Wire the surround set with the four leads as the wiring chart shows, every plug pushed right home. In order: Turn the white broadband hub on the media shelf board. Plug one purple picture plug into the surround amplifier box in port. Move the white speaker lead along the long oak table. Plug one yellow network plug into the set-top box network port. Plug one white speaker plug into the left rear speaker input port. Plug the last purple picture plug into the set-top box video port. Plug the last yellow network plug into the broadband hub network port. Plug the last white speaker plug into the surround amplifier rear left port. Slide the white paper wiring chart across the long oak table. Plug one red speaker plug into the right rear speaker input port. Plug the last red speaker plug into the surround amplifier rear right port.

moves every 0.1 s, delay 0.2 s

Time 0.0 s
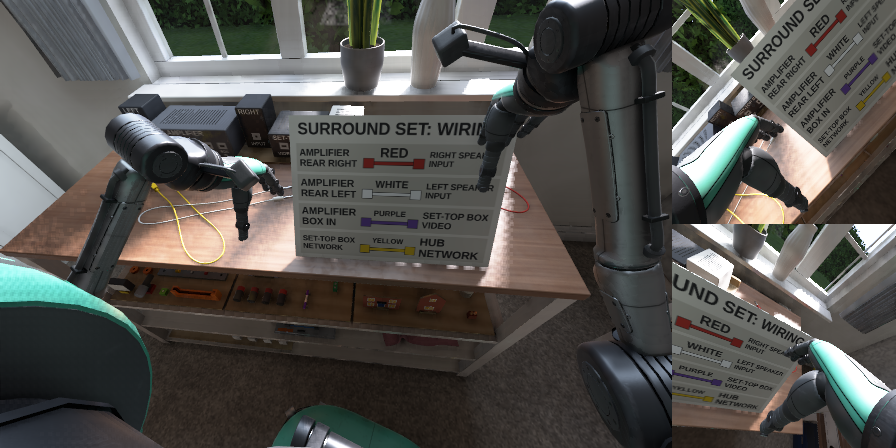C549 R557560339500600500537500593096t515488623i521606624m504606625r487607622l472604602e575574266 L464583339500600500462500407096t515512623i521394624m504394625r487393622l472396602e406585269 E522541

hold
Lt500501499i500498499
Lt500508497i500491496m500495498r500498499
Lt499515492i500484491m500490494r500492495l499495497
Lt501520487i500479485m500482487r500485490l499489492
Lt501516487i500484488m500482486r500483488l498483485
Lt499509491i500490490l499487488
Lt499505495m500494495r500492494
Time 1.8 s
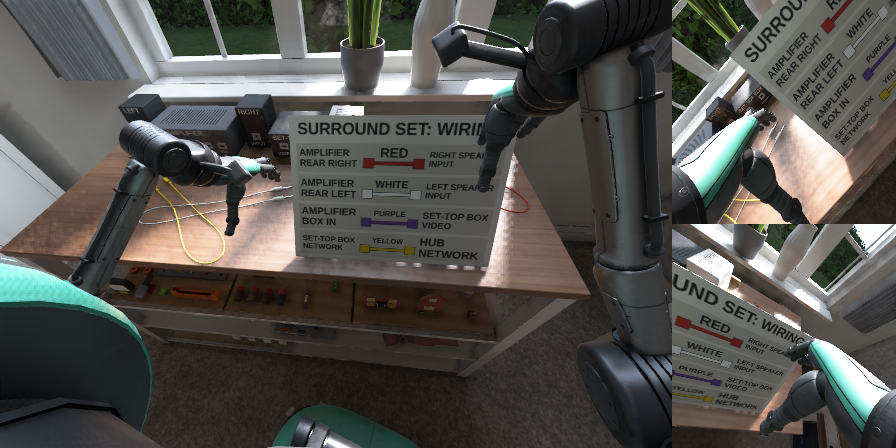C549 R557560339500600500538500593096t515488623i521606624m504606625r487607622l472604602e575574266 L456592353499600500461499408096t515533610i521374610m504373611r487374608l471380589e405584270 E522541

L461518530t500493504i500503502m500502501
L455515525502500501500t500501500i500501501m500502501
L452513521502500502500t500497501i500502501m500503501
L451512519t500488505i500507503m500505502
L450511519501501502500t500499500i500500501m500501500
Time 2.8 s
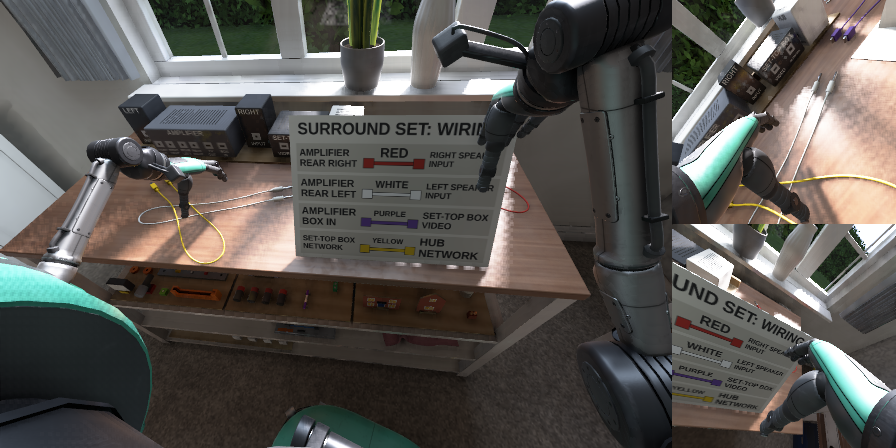C549 R557560339500600500538500593096t515488623i521606624m504606625r487607622l472604602e575574266 L412609379494600502459500409096t515518619i521383616m504381616r487377611l471381591e400578275 E522541

L453507507501501502500
L454501495501500503500
R500499499 L456496482
L456492473501501502500
L457491468501501502500
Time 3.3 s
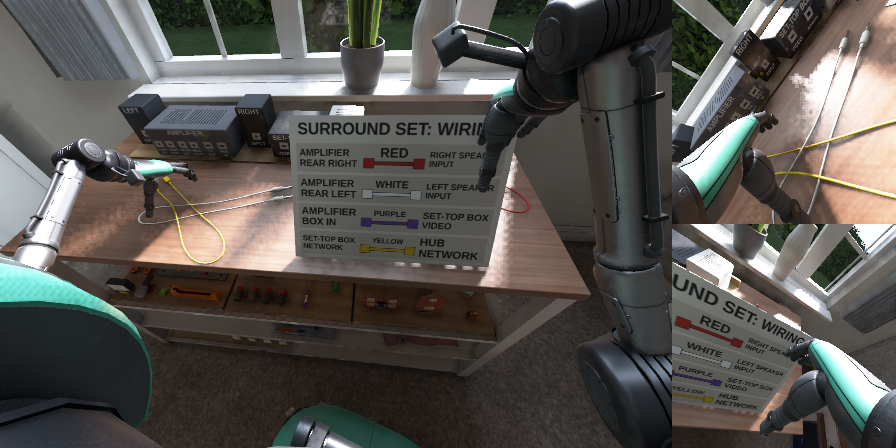C549 R557560339500600500538500593096t515488623i521606624m504606625r487607622l472604602e575574266 L387613384491600504458500409096t515529613i521379613m504378615r487377611l471381591e398572281 E522541

L458491467
L458491468500500502500
L458491468500501502500
L458490467500501502500
L457490467
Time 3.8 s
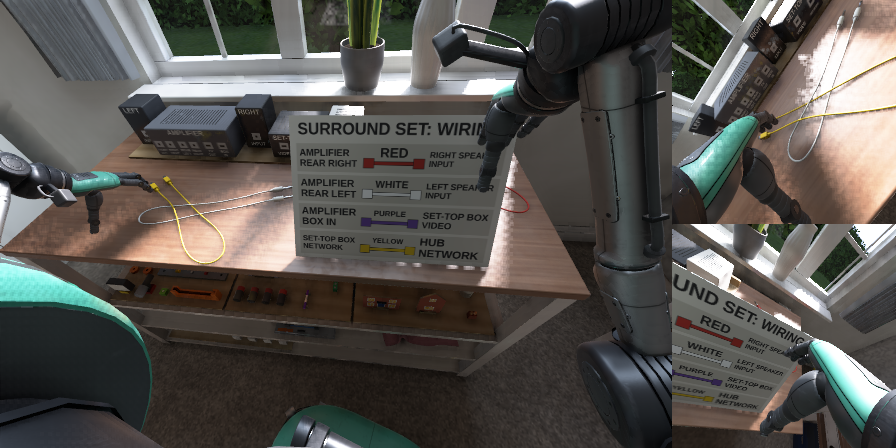C549 R557560339500600500537500593096t515488623i521606624m504606625r487607622l472604602e575574266 L361608367488599507457501410096t515529613i521378613m504378615r487377611l471381591e392570270 E522541

L458491468499500502500
L460491469499501502500
L467492474500501502500
L477495482
L487497490
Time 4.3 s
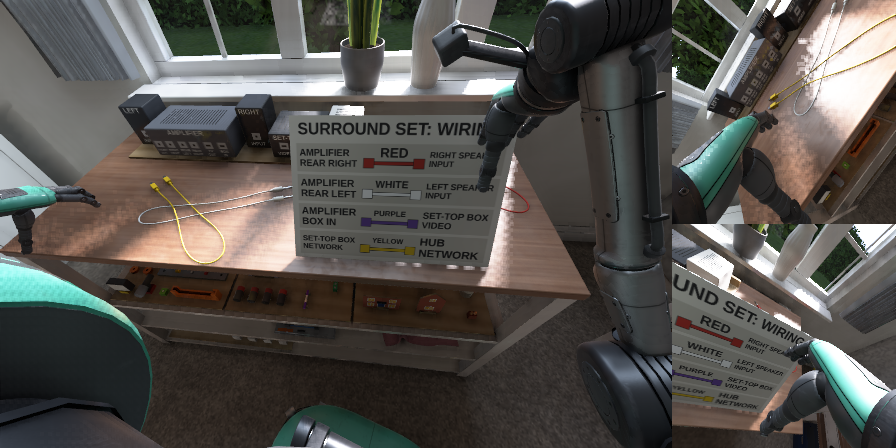C549 R557560339500600500537500593096t515488623i521606624m504606625r487607622l472604602e575574266 L341604352486599508455501411096t515529613i521378613m504378615r487377611l471381591e389566267 E522541

L495498496
hold
hold
hold
R500496500e506494499 L500497500
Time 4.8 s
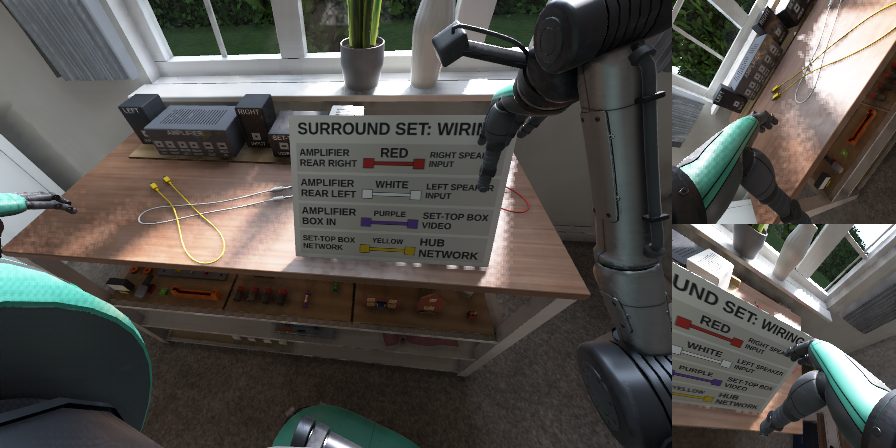C549 R557560339500600500538500593096t515488623i521606624m504606625r487607622l472604602e575574266 L334602347485598508455500411096t515529613i521378613m504378615r487377611l471381591e387564266 E522541

R500489499e506487498 L500491500e502494503
R500481499501500500500e500480496 L500483500e502487504
R500476499e494477496 L500476499e502481502
R500471499e492474498 L500471499501500500500e501478501
R500475499e493476497 L500475500e501479501
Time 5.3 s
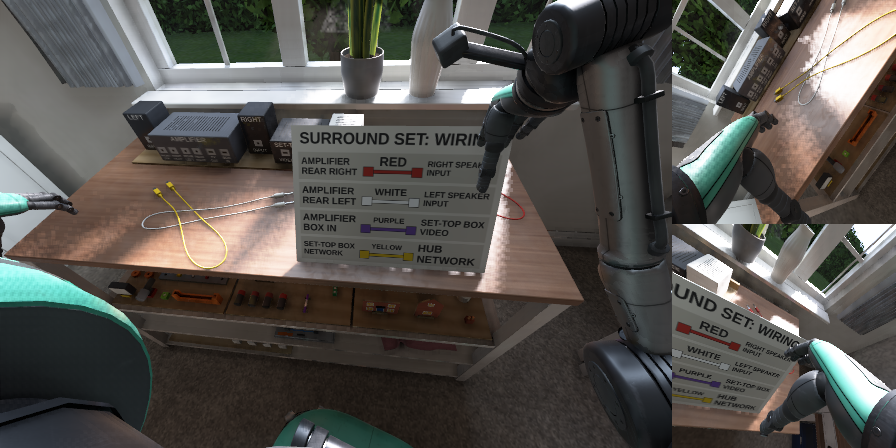C548 R558559341500600501538499593096t515488623i521606624m504606625r487607622l472604602e576573267 L335602350485598508455500411096t515529613i521378613m504378615r487377611l471381591e389565270 E522541

R500479500e494477496 L500479500e500479501
R500482500e495479495 L500481500499500500500e500479501
R500481500e495479496 L501479500e500479501
R500481500e495479496 L501480500e501480501
R501481500e494479496 L500481500e501480501
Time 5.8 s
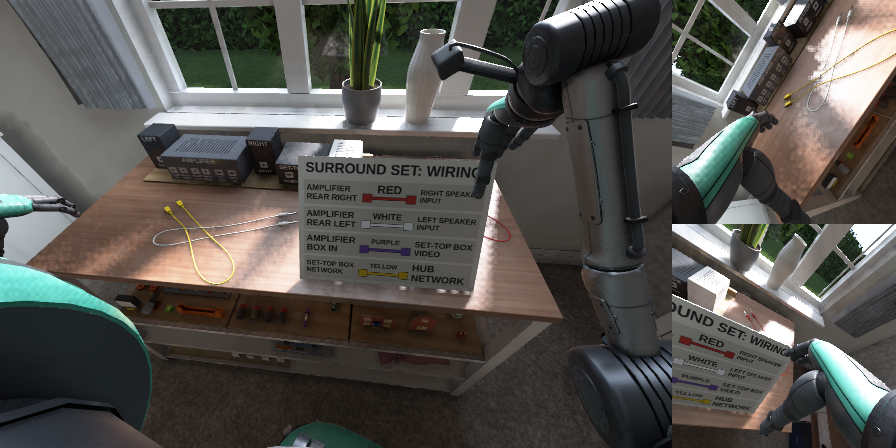C545 R559559345500600501538499593096t515488623i521606624m504606625r487607622l472604602e575574270 L337602354485598508455501411096t515529613i521378613m504378615r487377611l471381591e391567274 E522541

R501484500e494481495 L500483500e501480501
R500489501499500500500e494485494 L500488500e502482501
R500496501e494493496 Le502491501
R500501500
L500501500499500500500
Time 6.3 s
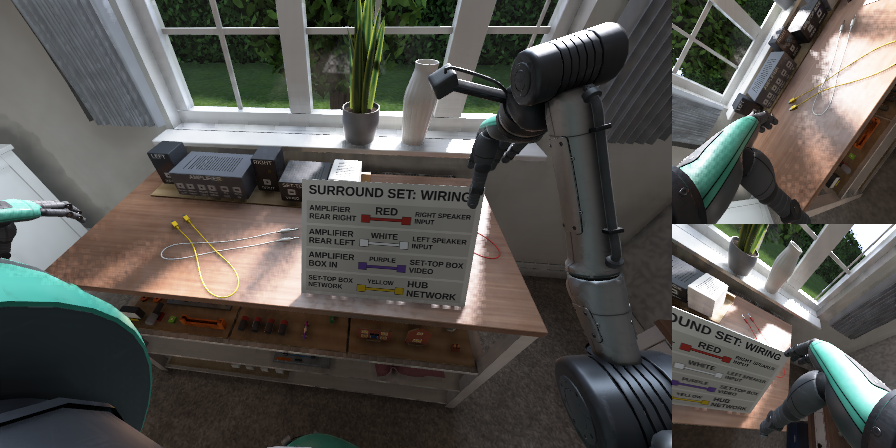C544 R561563349500600500538500593096t515488623i521606624m504606625r487607622l472604602e573575271 L338605357485598508455501411096t515529613i521378613m504378615r487377611l471381591e393568278 E522541

hold
hold
hold
B499502495
B497504488
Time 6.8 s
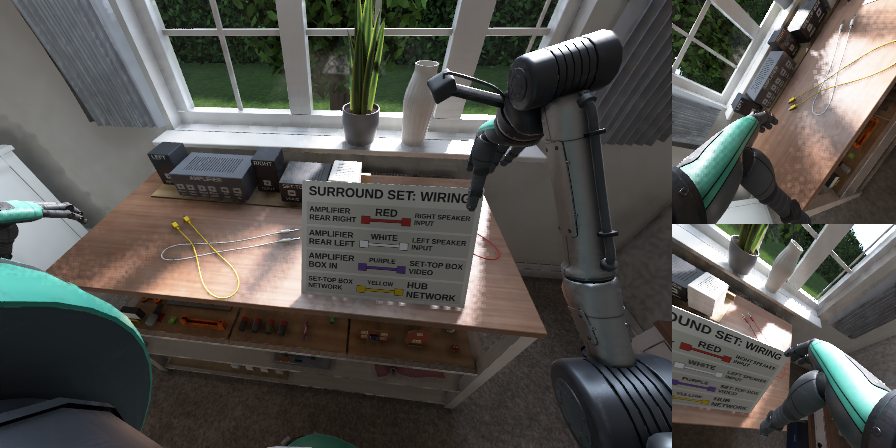C544 R561563348500600500538500593096t515488623i521606624m504606625r487607622l472604602e572575270 L338605357485599508455500411096t515529613i521378613m504378615r487377611l471381591e393567278 E522541

B495507480
B493510472
B492513463
B490515456
B488518449
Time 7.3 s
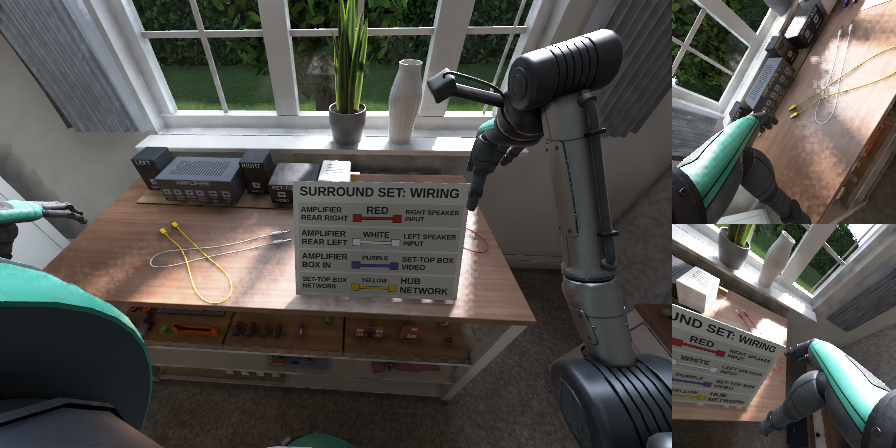C544 R561563349500600500538500593096t515488623i521606624m504606625r487607622l472604602e572575270 L338605357485599508455500411096t515529613i521378613m504378615r487377611l471381591e393567279 E522541

B487520442
B486522436
B485524431
L500500500 B484527427
B483528423
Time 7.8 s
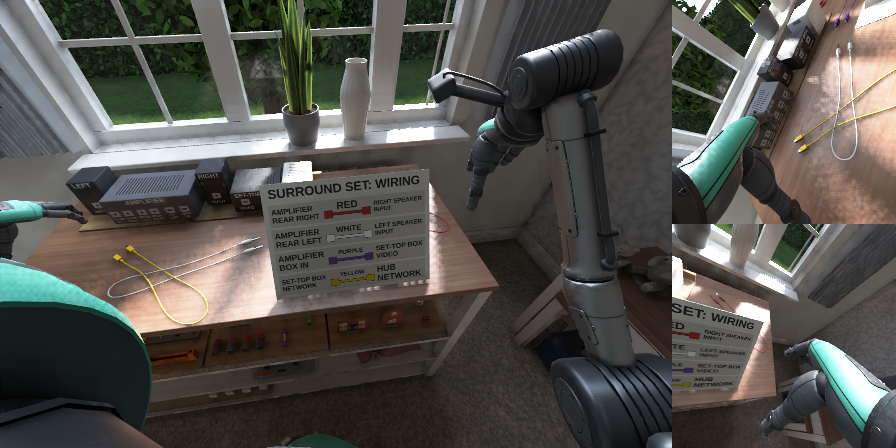C544 R561563349500600500538500593096t515488623i521606624m504606625r487607622l472604602e572575270 L338605357485599508455500411096t515529613i521378613m504378615r487377611l471381591e393567279 E522541

B482529419
B482529417
B482530416
B482530415
B482531415
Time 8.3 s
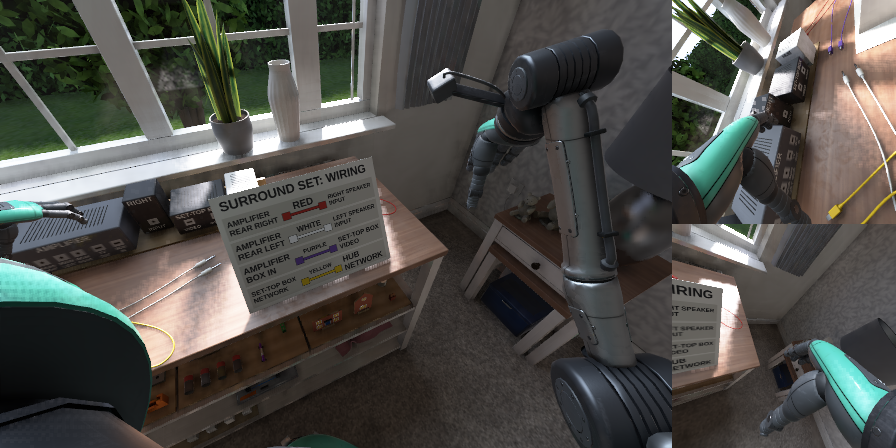C544 R561563349500600500538500593096t515488623i521606624m504606625r487607622l472604602e572575270 L338605357485599508455500411096t515529613i521378613m504378615r487377611l471381591e393568279 E522541

B482530416
B482529418
B483528420
B484527424
B484526428
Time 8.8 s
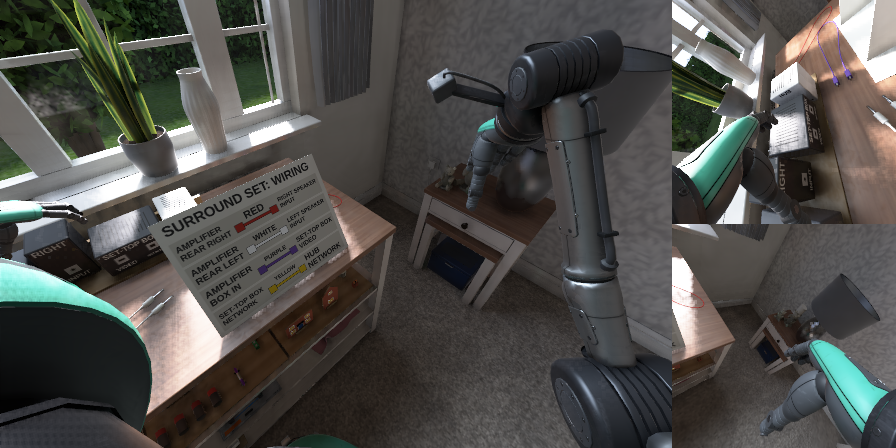C544 R561563349500600500538500593096t515488623i521606624m504606625r487607622l472604602e573575273 L339605357485599508455500411096t515529613i521378613m504378615r487377611l471381591e393567276 E522541

B485524433
B486522438
B488519445
B489517452
B491514459
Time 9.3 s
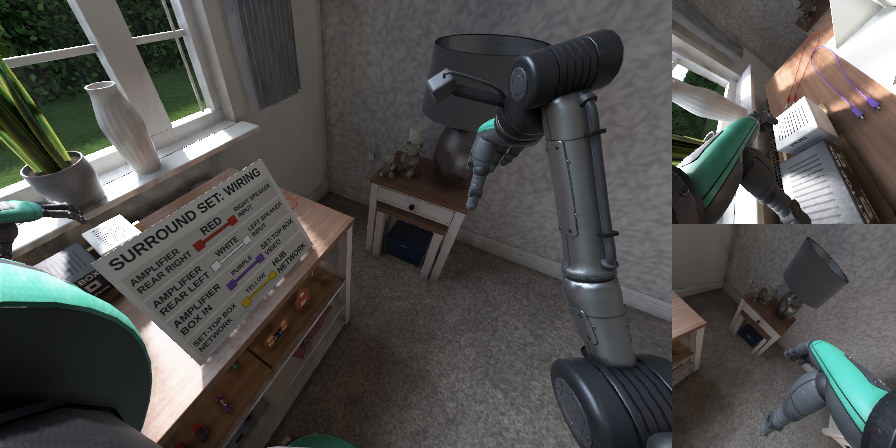C544 R561563349500600500538500593096t515488623i521606624m504606625r487607622l472604602e573575270 L339605357485599508455500411096t515529613i521378613m504378615r487377611l471381591e393567279 E522541

B492512466
B494509475
B496506483
B498503491
hold
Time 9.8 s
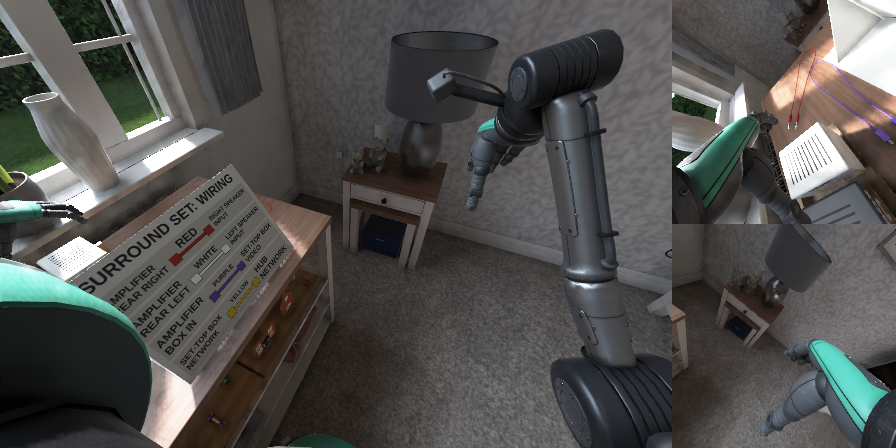C544 R561563349500600500538500593096t515488623i521606624m504606625r487607622l472604602e573575270 L339606357485599508455500411096t515529613i521378613m504378615r487377611l471381591e393568279 E522541

hold
hold
hold
hold
E509500
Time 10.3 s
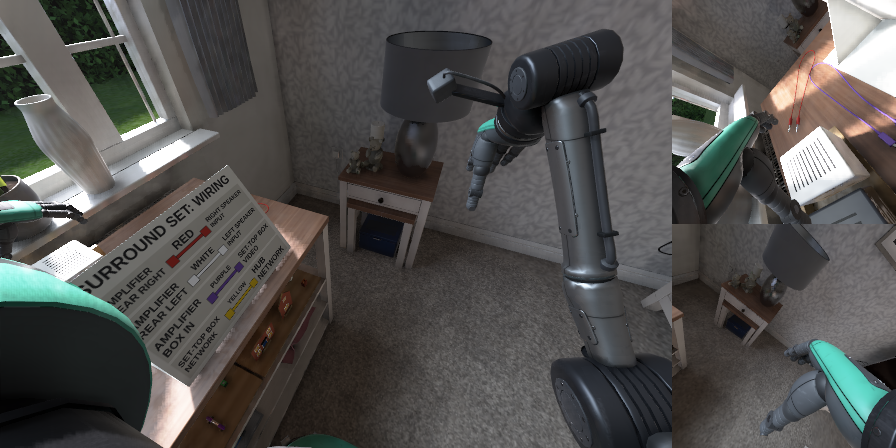C544 R561563348500600500538500593096t515488623i521606624m504606625r487607622l472604602e572575270 L338605357485599508455500411096t515529613i521378613m504378615r487377611l471381591e393568278 E522541

E533500
E566500
E600500
E626500
E638500
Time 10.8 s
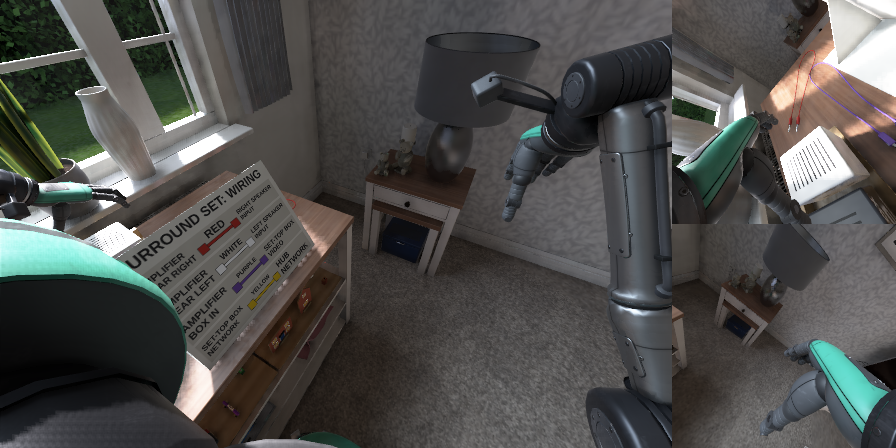C543 R579563338500600500552500585096t515488623i521606624m504606625r487607622l472604602e577575259 L360605382486599510441500419096t515529613i521378613m504378615r487377611l471381591e401568295 E531541

E634500
E615499
E584499
hold
hold
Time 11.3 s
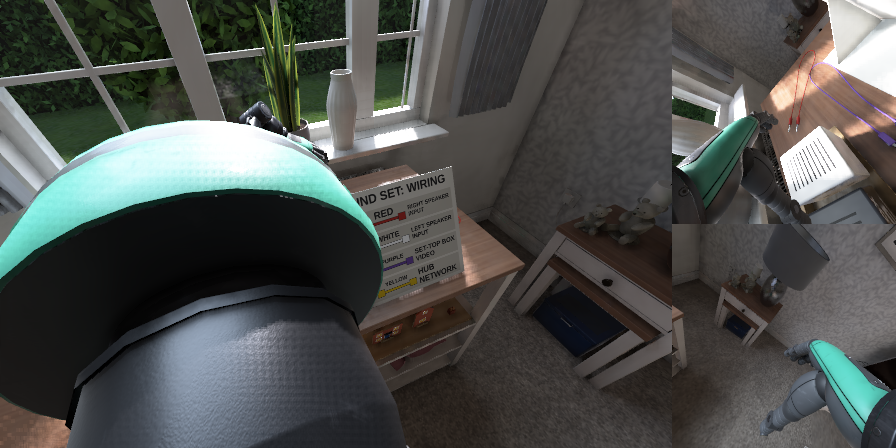C542 R628564263500600500595500530096t515488623i521606624m504606625r487607622l472604602e575575204 L492606439496599517403500477096t515529613i521378613m504378615r487377611l471381591e467568347 E572541

hold
hold
hold
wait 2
L502500500
L505500501
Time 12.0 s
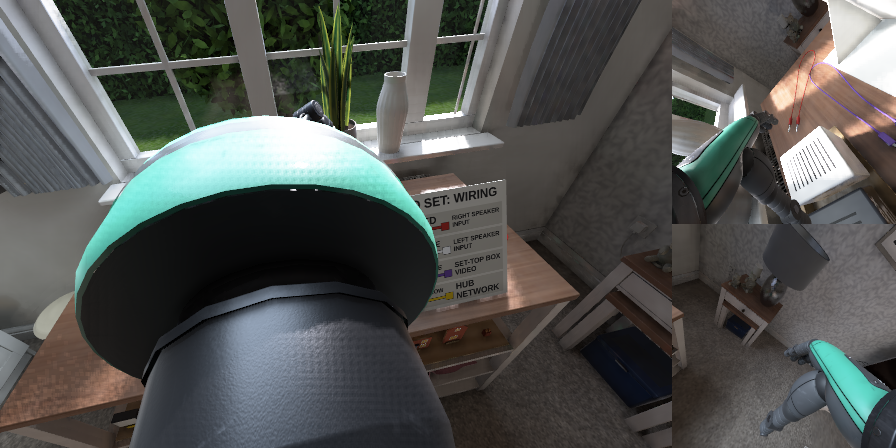C541 R630564253500600500597500523096t515488623i521606624m504606625r487607622l472604602e573576198 L508606439497599517401500485096t515529613i521378613m504378615r487377611l471381591e475568349 E577541

L508499501500501500500
L510499501
L509500501500501500500
L507500501
hold
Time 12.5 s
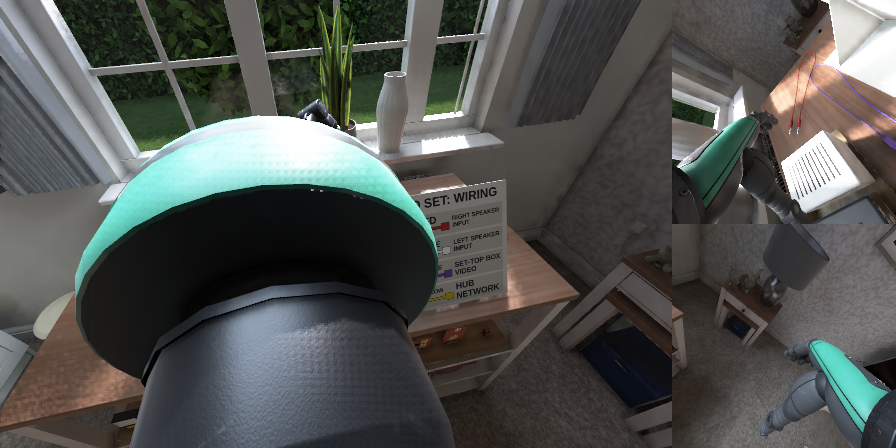C541 R630564253500600500597500523096t515488623i521606624m504606625r487607622l472604602e573576198 L512606440497599517401500486096t515529613i521378613m504378615r487377611l471381591e477567350 E577541

L501499500
hold
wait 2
Le492496500
Le485491501
L500499500e483488502
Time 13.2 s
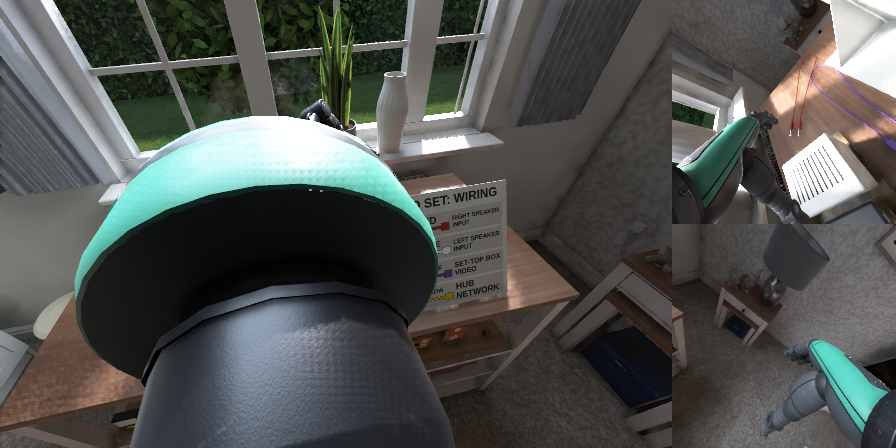C541 R630564253500600500597500523096t515488623i521606624m504606625r487607622l472604602e573576198 L513606440498599517401500486096t515529613i521378613m504378615r487377611l471381591e478567351 E577541

L500499500e484487502
Le485486502
Le486484502
L500499500e488483502
Le490483502
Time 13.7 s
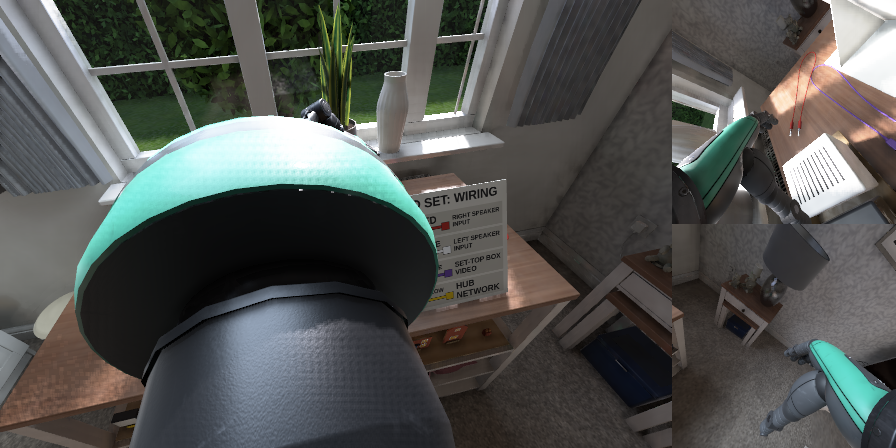C541 R630563253500600500597500523096t515488623i521606624m504606625r487607622l472604602e573575199 L513606440497599517401500486096t515529613i521378613m504378615r487377611l471381591e468559352 E577541

Le491483502
L500500500501501500500e492483502
Le495483504
Le497486503
hold
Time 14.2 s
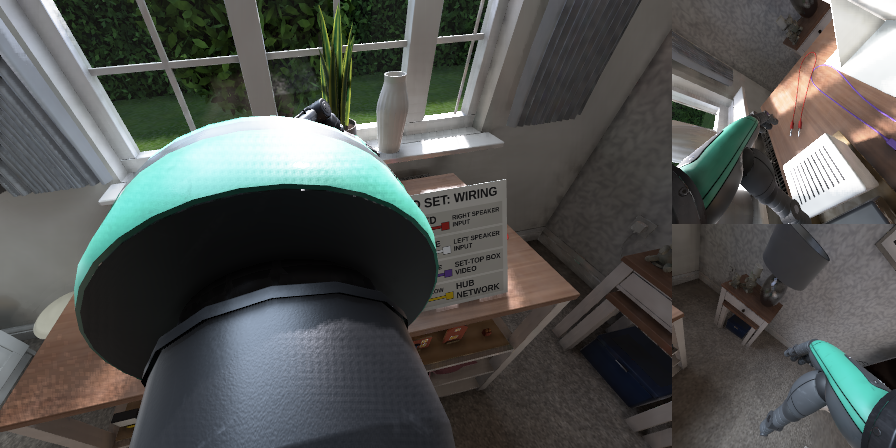C541 R630564253500600500597500523096t515488623i521606624m504606625r487607622l472604602e573575198 L513606440497598517401500487096t515529613i521378613m504378615r487377611l471381591e464550353 E577541

L500499500
hold
hold
L497503499
L494507499500499500500
L490513499
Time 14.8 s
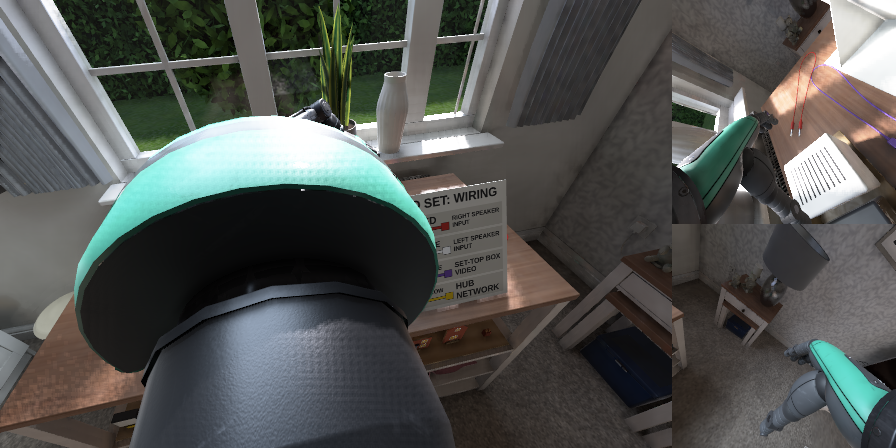C541 R630564253500600500597500523096t515488623i521606624m504606625r487607622l472604602e573576198 L513606440498598517401500487096t515529613i521378613m504378615r487377611l471381591e463549353 E577541

L487518498
L487521498
L490521499500499500500
L494521500
L497520500
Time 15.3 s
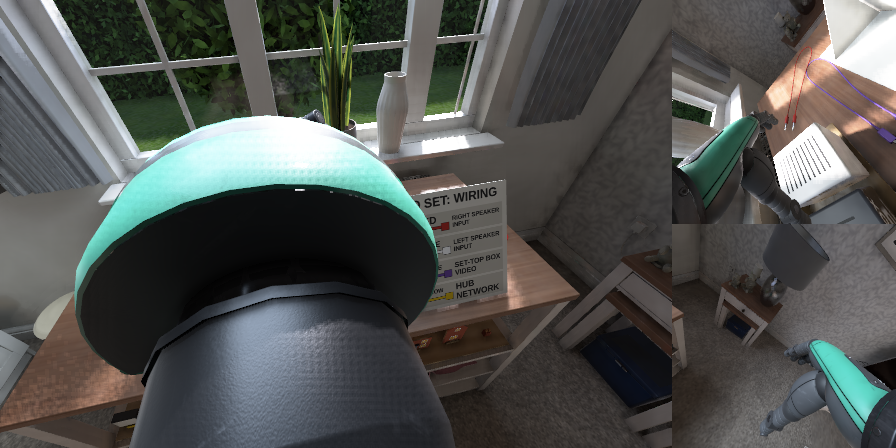C541 R630564253500600500597500523096t515488623i521606624m504606625r487607622l472604602e573576198 L508614439497598517401500486096t515529613i521378613m504378615r487377611l471381591e463552352 E577541

L499518500
L499516500
L500513499
L500508499
L500503500
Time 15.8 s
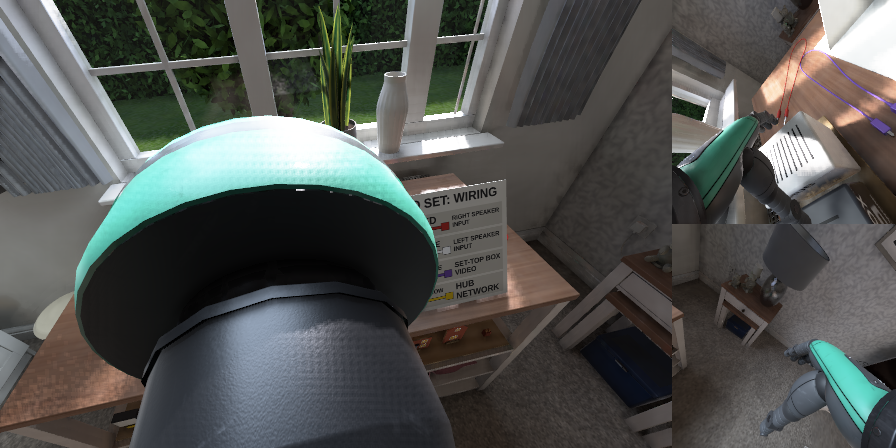C541 R630564253500600500597500523096t515488623i521606624m504606625r487607622l472604602e573576198 L506625439497598517401500485096t515529613i521378613m504378615r487377611l471381591e466556352 E577541

hold
hold
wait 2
Lt500498501i500501501m500502502r500503502l500501501
Lt500496503i500503503m500504504r500506504l500503503
Lm500505504
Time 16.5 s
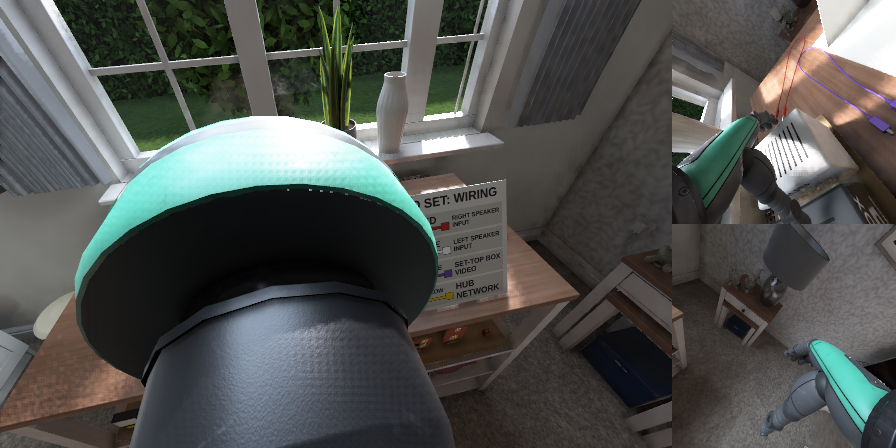C541 R630564253500600500597500523096t515488623i521606624m504606625r487607622l472604602e573576198 L506626439497598517401500485096t515529613i521379614m504378615r487377612l471382591e467557352 E577541

Li500505504m500506504r500505503l500503503
Lt500498501i500506504m500506504r500504503l500503503
Lt500498501i500506504m500505503r500504503l501504503
Lt500497502i500506504m500506503r500504503l501505504
Lt500496502i500506503m500506503r500505503l500505503
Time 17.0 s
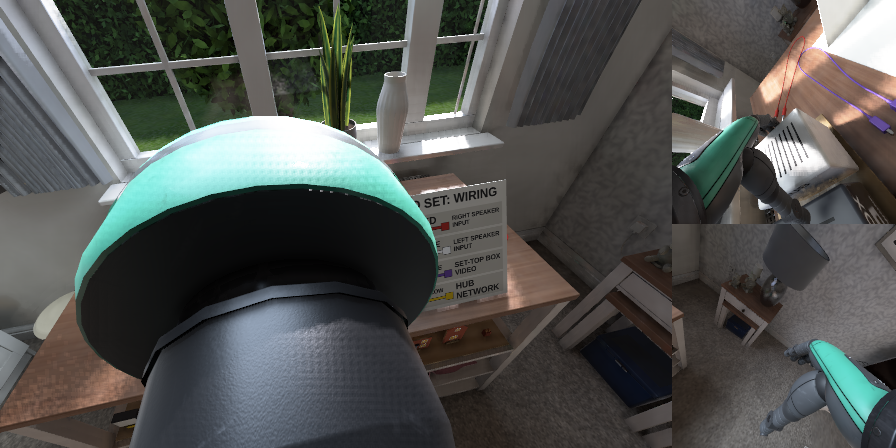C541 R630564253500600500597500523096t515488623i521606624m504606625r487607622l472604602e573576198 L506626439497598517401500485096t515524617i521385619m504386621r488385617l471386595e467557352 E577541

Lt500496502i500502501m500505503r500505503l500505504
Lt500496502m500505502r500506502l500505504
Lt500497502m500505501r500506501l500504503
Lt500496503m500501500r500505501l500505503
Lt500495503r500501500
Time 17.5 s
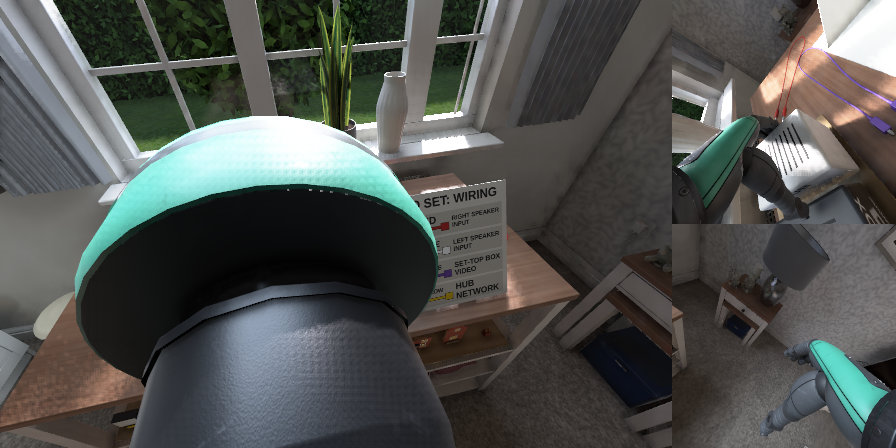C541 R630564253500600500597500523096t515488623i521606624m504606625r487607622l472604602e573576198 L507626439497598517401500485096t515518620i521388621m504394625r488393621l472394601e467557352 E577541

Lt500494503
Lt501496501
Lt501484504i500511504m500505501r500504501
Lt501469504i500520505m500511501r500507502
Lt501457502i500526506m500515501r500510502
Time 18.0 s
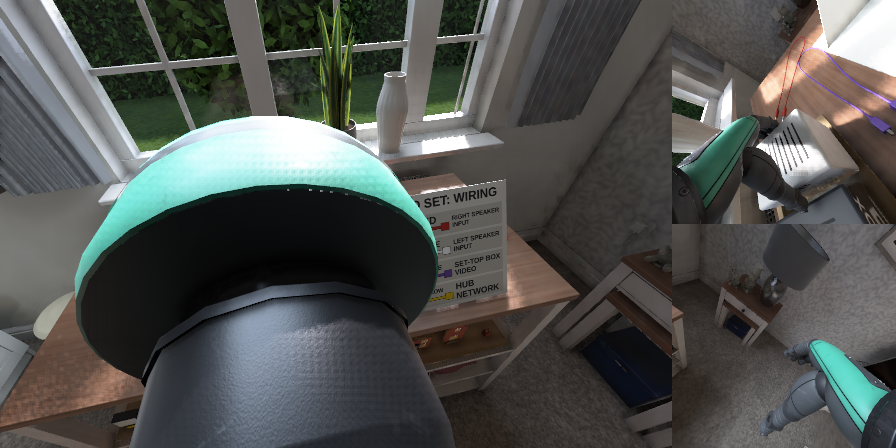C541 R630564253500600500597500523096t515488623i521606624m504606625r487607622l472604602e573576198 L507626439497598517401500485096t515510623i521388621m504394625r488394621l472398604e467557352 E577541

Lm500515501
Lt501458501i500525506m500519500r500510502l500503502
hold
L499502500
hold
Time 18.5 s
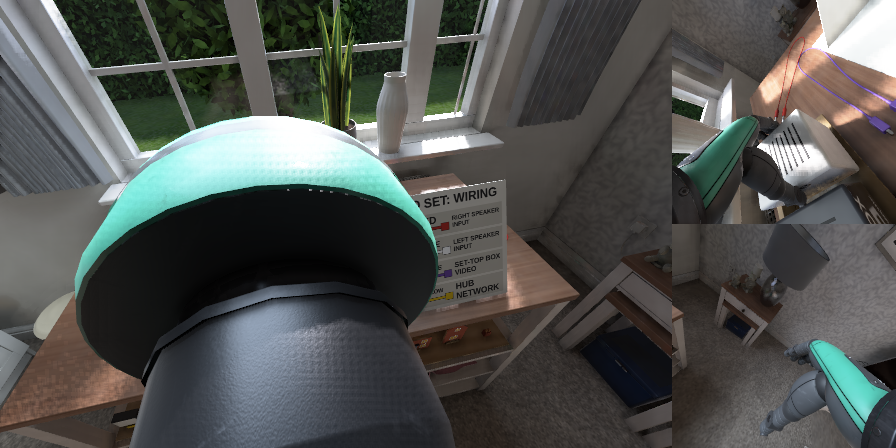C541 R630564253500600500597500523096t515488623i521606624m504606625r487607622l472604602e573576199 L507626439497598517401500486096t515507624i521391622m504395625r487395621l472400605e467556353 E577541

hold
L499501500
L499499500
L498496500e495496500
L498494499e493494500
L499492499t499457501m501518500r501509502e495496500
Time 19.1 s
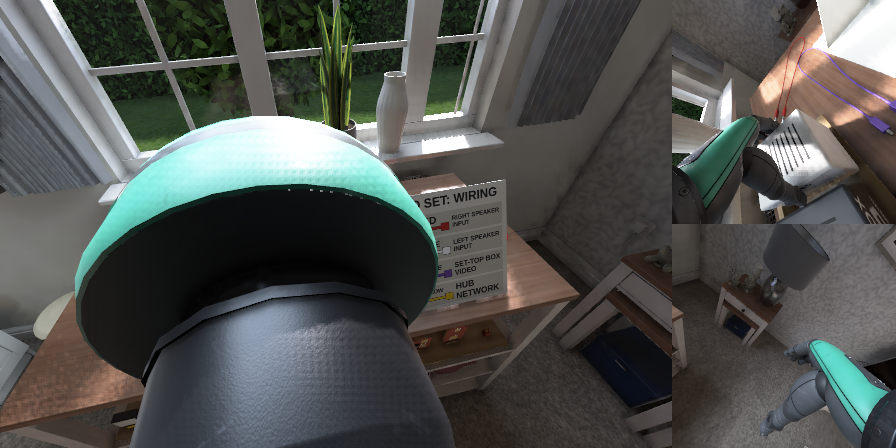C541 R630564253500600500597500523096t515488623i521606624m504606625r487607622l472604602e573576198 L506626439497599517401500486096t515508624i521391622m504396625r487396622l472401605e467556352 E577541

L501491500
hold
Lt497457501i499525506r501508501
hold
hold
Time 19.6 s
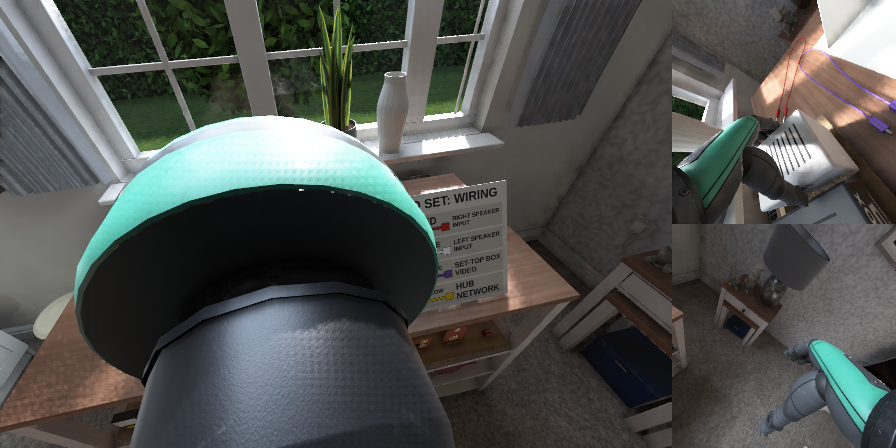C541 R630564253500600500597500523096t515488623i521606624m504606625r487607622l472604602e573576198 L506624439497599517401500485096t517508624i521392623m504396626r488396622l472401605e465555352 E577541

L503496500500497500500
L507495500500494499500
L513492501501489499500
L516492502501485500500
L515494502501483500500t497457501m501517500
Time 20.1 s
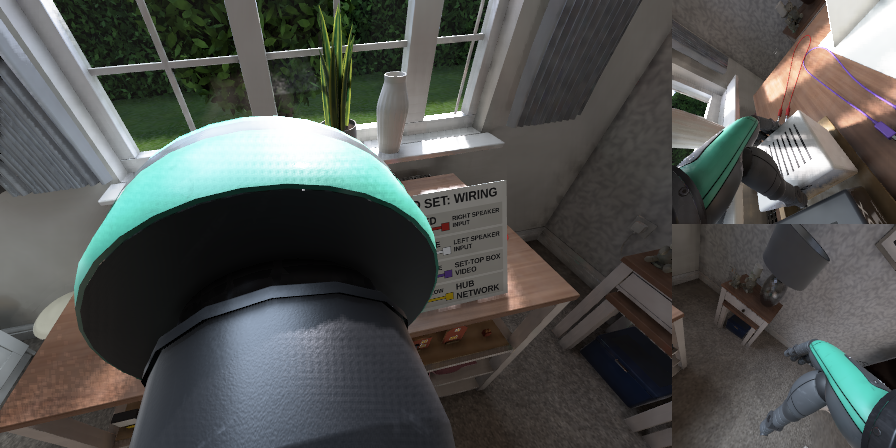C541 R630564253500600500597500523096t515488623i521606624m504606625r487607622l472604602e573576198 L508624439497599516402500479096t515509624i521390623m504396626r488396622l472401605e465555352 E577541

L512495501500482499500
L507496500500482499500
L504496499501482500500e492494499
L501496499501481500500e492499497
L501495499501481499500e494500498
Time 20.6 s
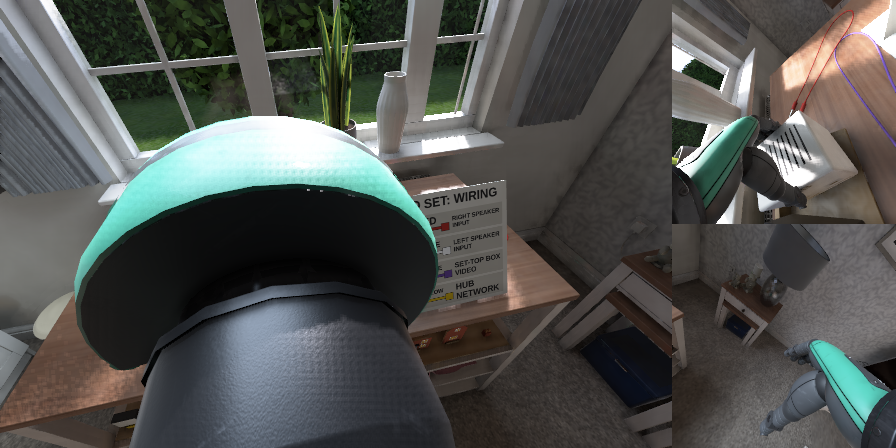C541 R630564253500600500597500523096t515488623i521606624m504606625r487607622l472604602e573576198 L513623440491599514414499449096t514509624i521391623m504396626r488396622l472401605e461551351 E577541

L501496499500482499500e497500499
L502496499500482499500e499503499
L501497499500482500500e501507499
L501497499500481500500
L501496499500481500500t499457502r501509502e503504500
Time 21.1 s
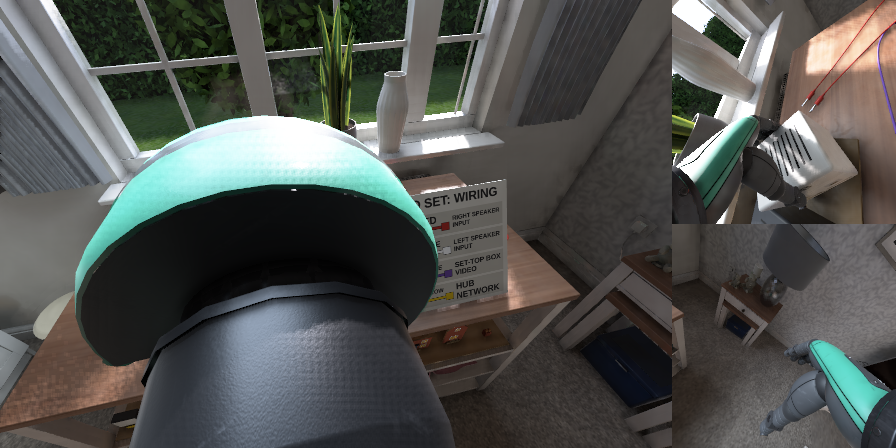C541 R630564253500600500597500523096t515488623i521606624m504606625r487607622l472604602e573575198 L514623440487599511436500423096t514509624i522391623m504396626r488396622l472401605e458551350 E577541

L501496499501482500500
L501496499501482500500
L501497499500482500500t500456502i498524505r500508501
L501496500500481500500
L501496501500481500500
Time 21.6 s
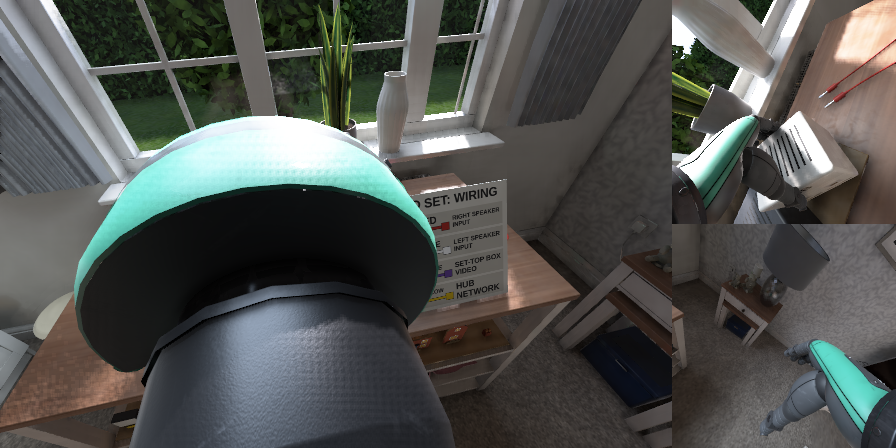C541 R630564253500600500597500523096t515488623i521606624m504606625r487607622l472604602e573575198 L514623440484598506466500406096t514510623i522392623m504397626r488397622l472401605e460553350 E577541

L500497503500482500500
L498498506500482500500
L495500511500482500500
L494500515501483500500
L493500515501487500500
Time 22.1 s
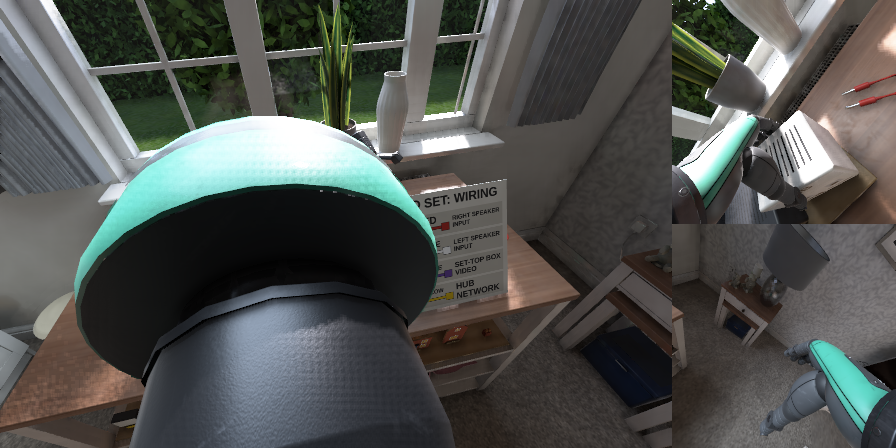C541 R630564253500600500597500523096t515488623i521606624m504606625r487607622l472604602e573575198 L513624443483599499503499400096t514510624i521393623m504397626r488397622l472401605e470550355 E577541

L494500512501491500500e519497505
L496501508t501456502i499521505r501509502e513503502
L499501505e509507501
L500502503e506508500
L500502504i499521505r500507501e506508500
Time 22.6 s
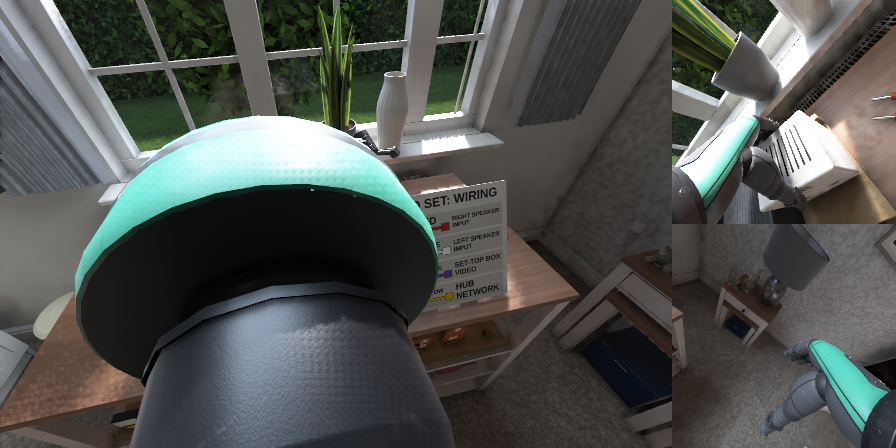C541 R630564253500600500597500523096t515488623i521606624m504606625r487607622l472604602e573576198 L510626449483599497517499401096t513510623i521393623m504397626r488397622l472401605e478549357 E577541

L499503505501499501500e506507500
Le504504501
L500503502
Lt504456503m500515501
hold
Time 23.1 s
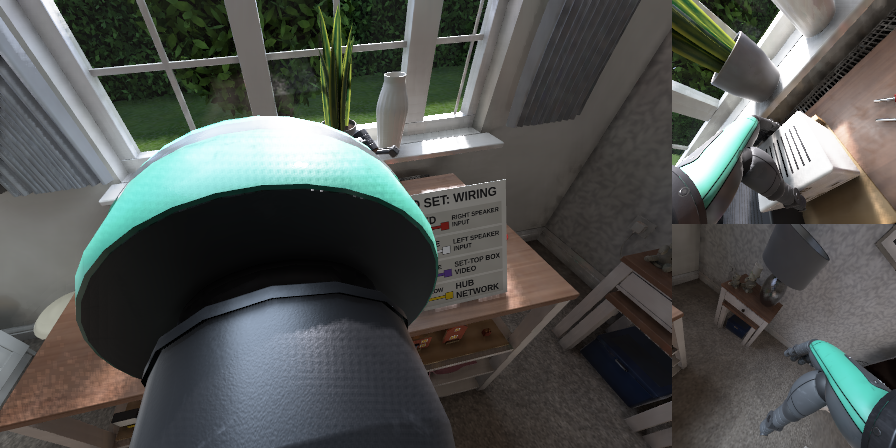C541 R630564253500600500597500523096t515488623i521606624m504606625r487607622l472604602e573576199 L510625451483599497518500402096t513510623i521393623m504398626r488397622l472401605e480552358 E577541

hold
Lt505455503i499520505
L499502501
hold
L500501500
L500502500t504466504i499515504m500510500r500505501
L500500500500500500500t501489503i500505502m500504500r500502500
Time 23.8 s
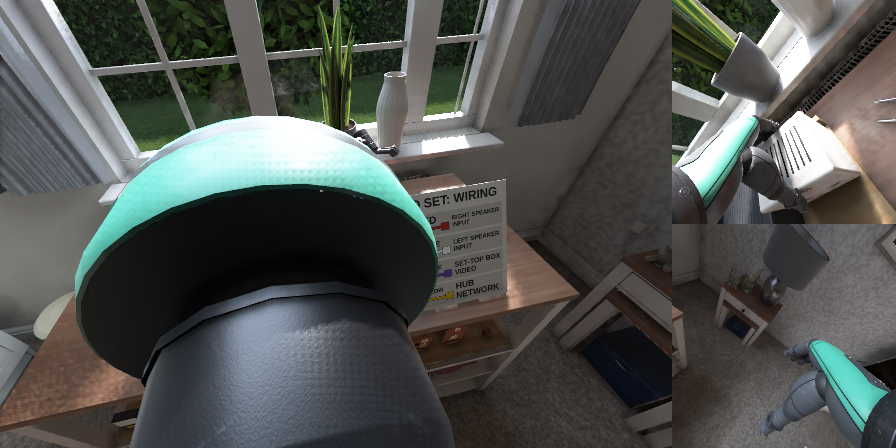C541 R630564253500600500597500523096t515488623i521606624m504606625r487607622l472604602e573575199 L510625451483599497517500402096t514511623i520392623m504398626r488398622l472401605e481552358 E577541

L500496499t500501500i500499500m500499500r500499500
L500485500i500499499m500499500r500498500l500499499
L500472500t499500500i500499499m500498500r500498500l500498499
L501467498t500501500i500496498m500497499r500497500l500497499
L502469497t500505498i500492496m500493497r500494498l500493496
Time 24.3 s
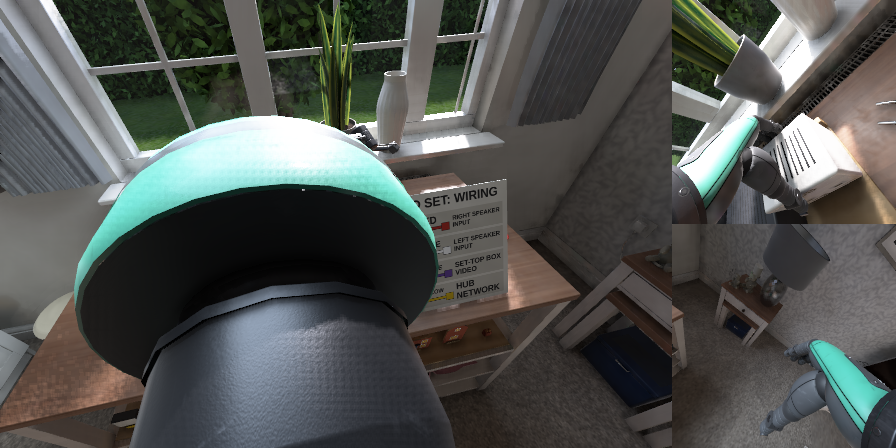C541 R630564253500600500597500523096t515488623i521606624m504606625r487607622l472604602e573575198 L510620451483599497518500402096t514514622i520394624m504397626r487396622l472400605e478546358 E577541

L501472498t501510494i500487492m500488493r500491495l501492494
L499477500t501512493i501484489m500484490r500488492l500487491
L499483500t502510493r500492494l499486489
L499491500t500506496i500496496r500491494
hold
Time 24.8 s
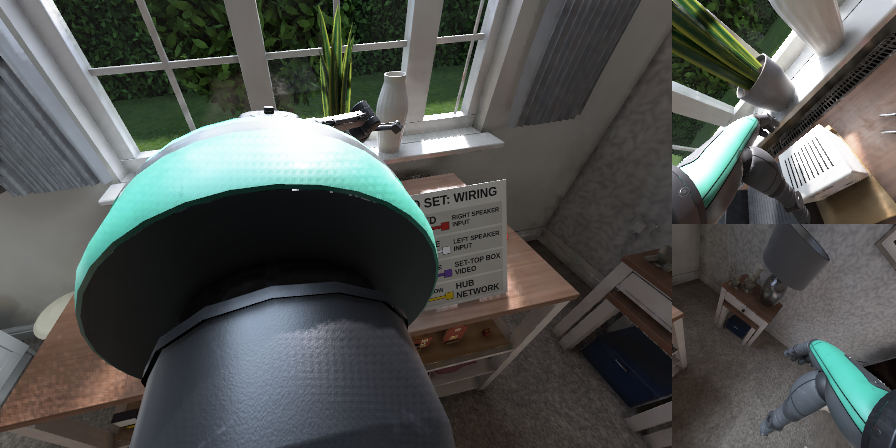C541 R630564253500600500597500523096t515488623i521606624m504606625r487607622l472604602e573575198 L510607450483599497517500402096t515526616i521379615m504381617r487384616l472389598e474543358 E577541

Lt500500499i500501501
hold
Li500501501
Lt500498502i501503503m500501501r500504502
Lt502493505i502508507m501506504r500526506l501512509
Lt499488508i502514509m502511508r501569490l504547515
Lt499487507i502514507m502513508r502573461l507573492
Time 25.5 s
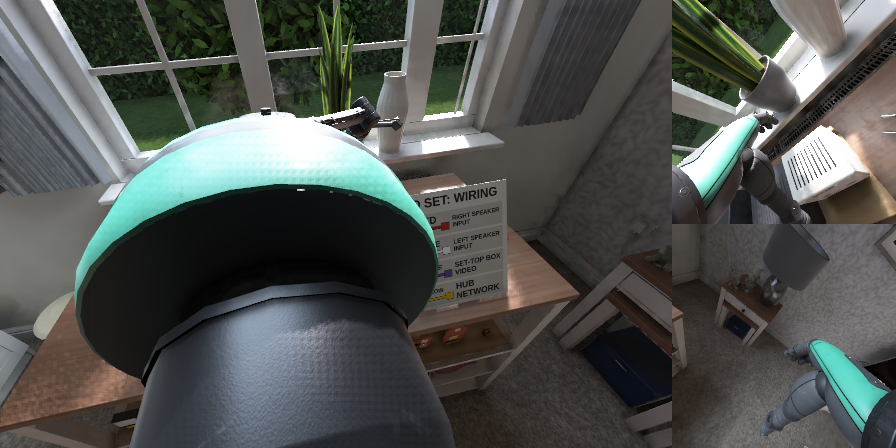C541 R630564253500600500597500523096t515488623i521606624m504606625r487607622l472604602e573575198 L510605450483599497517500402096t515528614i521379615m504378615r487378612l471381591e474543358 E577541

Lt501491505m501510506r502546454l506560462
Lt501495502r501512470l504528457
Lt500498501m500502501r501502488
Ll500500492
L501500499500501500500t500499501i500501501m500502500r501501497l501500498
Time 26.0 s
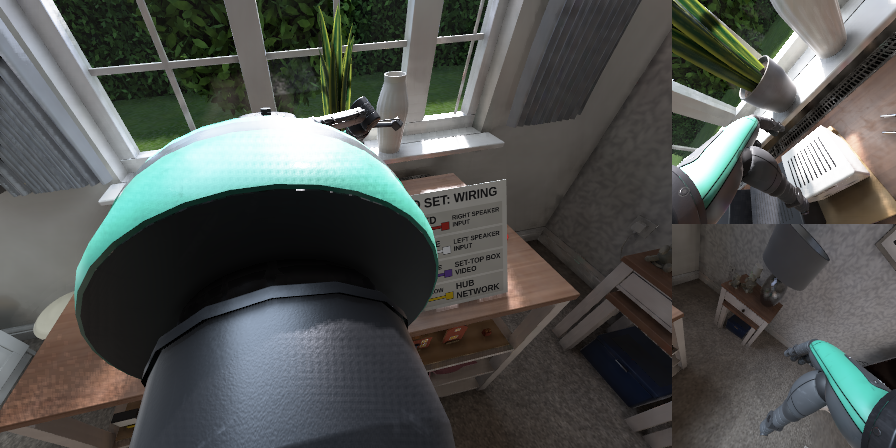C541 R630564253500600500597500523096t515488623i521606624m504606625r487607622l472604602e573575198 L510605450483599497518500402096t516513623i524394624m506393625r489459571l478461564e474543358 E577541

L503500498500503500500r500500498l501500498
L505501496500507500500t500496501i500504501m500504500
L507503494501512501500
L509503492501516501500t499494501i500505501m500503500
L511503491501518500500i500504500m500505500
